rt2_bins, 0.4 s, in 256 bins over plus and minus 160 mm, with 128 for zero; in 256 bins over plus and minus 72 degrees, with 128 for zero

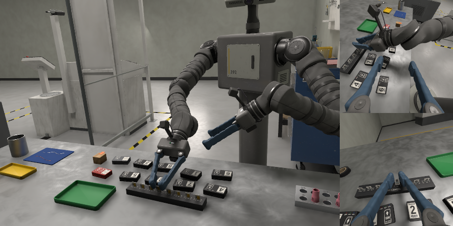R 797 170 52, 83 36 -42, 39 -92 0, 13. L 566 183 123, 41 -71 -58, -87 -50 0, 80. Camera 1209 731 475, -62 -73 -29, -74 67 -7

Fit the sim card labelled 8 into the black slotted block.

0 124 126 127 135 113 127 240 128 128 128 128 128 128 91
